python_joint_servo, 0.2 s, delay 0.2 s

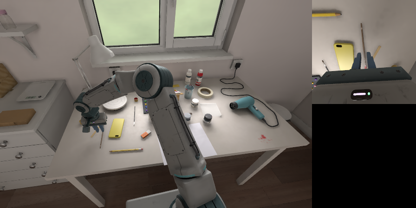R joints -9 47 44 92 -45 55 72, 524 344 802, 11 0 -99, 5 100 0, 17. Torso joints 402. Base. Head -11 42. Camera 5 134 1420, 72 -14 -67, -20 -98 0
arm.servo_j([-0.161, 0.823, 0.767, 1.601, -0.781, 0.951, 1.264])
arm.gripper.move(0.017)
torso.move(0.402)
base.move(0.000, 0.000, 0.000)
head.move(-0.197, 0.740)

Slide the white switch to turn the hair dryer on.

arm.servo_j([-0.154, 0.803, 0.778, 1.593, -0.759, 0.976, 1.247])
